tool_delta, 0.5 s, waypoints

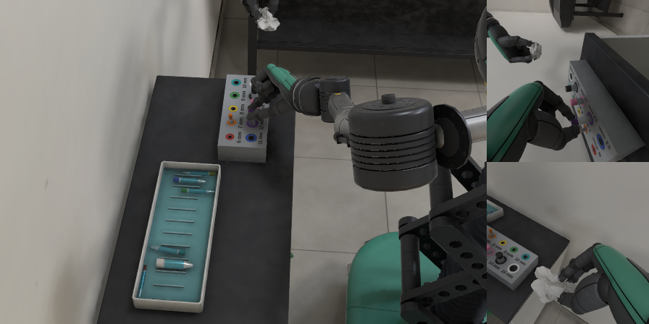R 37 840 1143, 2 93 -37, -100 -1 -10, 8, tips 12 29 125, 25 53 126, 7 51 127, -10 43 56, -22 42 51. L 19 880 907, -75 65 7, -6 3 -100, 1, tips 18 -35 124, 18 -56 126, 6 -45 63, -10 -43 56, -22 -42 50. Base. Camera 960, 0 75 66, 100 0 0

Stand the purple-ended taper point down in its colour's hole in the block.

R501500500500500500492t504519494i497492497m498489494r500500500l500500500 L507500506500500500499t502484495i501517493m500501500r500501500l500500500 B501500500
